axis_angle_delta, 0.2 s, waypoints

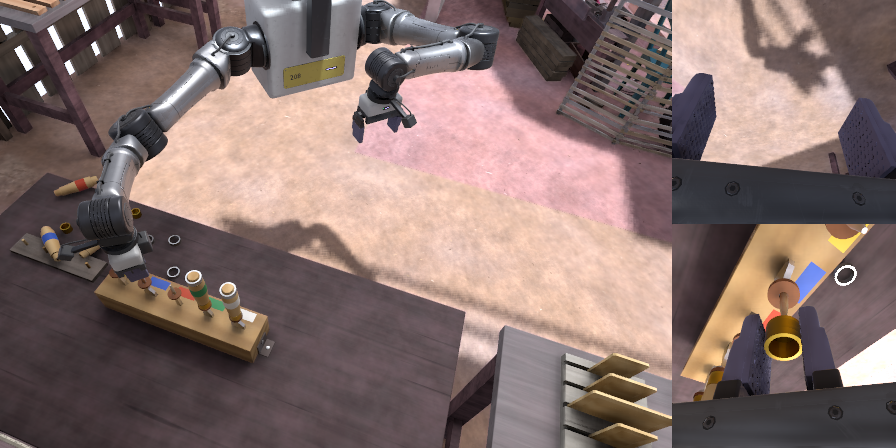R 553 -636 188, 0 1 -100, -100 2 0, 24. L 448 3 277, 0 0 -100, 0 -100 0, 94. Base. Camera 1151 -518 983, -53 32 -79, 45 89 6

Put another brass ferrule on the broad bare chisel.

right position: -0.1 0.0 -1.5; rotation: 0.40 0.02 -0.92 0.4; gripper: 0.0
left position: 0.0 -0.1 0.0
base: 0.0 0.0 0.0
